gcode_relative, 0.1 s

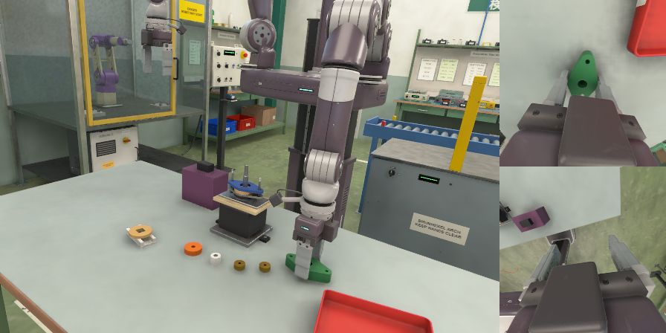R 325 -383 370, 0 -1 -100, 0 -100 1, 94. L 429 286 22, 0 0 -100, 100 9 0, 53. Base. Camera 1004 556 438, -75 -59 -31, -63 77 7

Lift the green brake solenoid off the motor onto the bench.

T2 G91 G1 X-0.5 Y0.5 Z-1.0 A0.0 B0.0 C0.0 S43.7
